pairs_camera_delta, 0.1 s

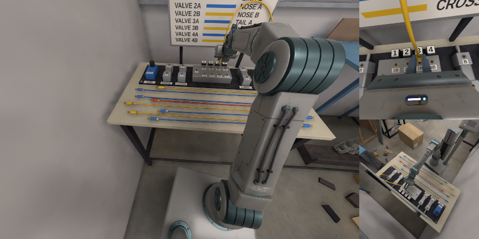R 245 -361 704, 6 -17 98, 100 8 -5, 13. Base. Camera 454, 0 -61 -79

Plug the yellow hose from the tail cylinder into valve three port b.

position x=-1 y=+4 z=+6 rotation rx=+0.5 ry=+0.1 rz=-0.7 grip=-13 | base forward=+0 left=+0 turn_left=+0.0
